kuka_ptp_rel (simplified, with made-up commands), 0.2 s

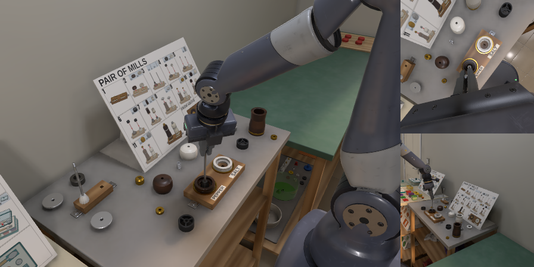R joints 1 16 111 -16 41 -130, 428 -44 152, 22 -18 -96, -64 -77 0, 5. Torso joints 532. Base. Camera 95 489 648, 45 -68 -58, -83 -55 1

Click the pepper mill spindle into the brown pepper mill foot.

PTP_REL {A1 -0.01, A2 -0.93, A3 -0.36, A4 0.39, A5 1.24, A6 -0.51}
GRIP(0.3)
